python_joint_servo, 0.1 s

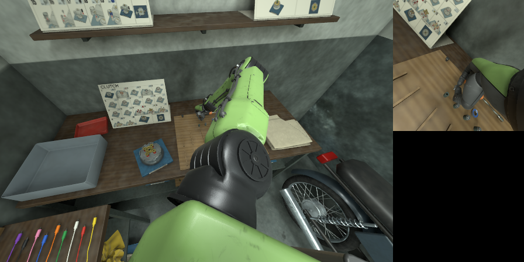R joints -60 91 77 -8 122, 316 -648 88, -1 2 -100, 80 -60 -2, 0, tips 18 35 106, 19 55 108, 7 45 63, -10 43 56. Torso joints 849. Base. Head -66 52. Camera 81 -69 747, 25 -56 -79, -91 -41 0
arm.servo_j([-1.045, 1.582, 1.351, -0.136, 2.130])
arm.gripper.move(0.000)
arm.move_thumb(0.018, 0.035, 0.106)
arm.move_index(0.019, 0.055, 0.108)
arm.move_middle(0.007, 0.045, 0.063)
arm.move_ring(-0.010, 0.043, 0.056)
torso.move(0.849)
base.move(0.000, 0.000, 0.000)
head.move(-1.153, 0.909)

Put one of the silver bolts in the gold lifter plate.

arm.servo_j([-1.039, 1.571, 1.361, -0.149, 2.118])
arm.gripper.move(0.001)
arm.move_thumb(0.018, 0.039, 0.104)
arm.move_index(0.020, 0.049, 0.105)
arm.move_middle(0.007, 0.045, 0.062)
torso.move(0.871)
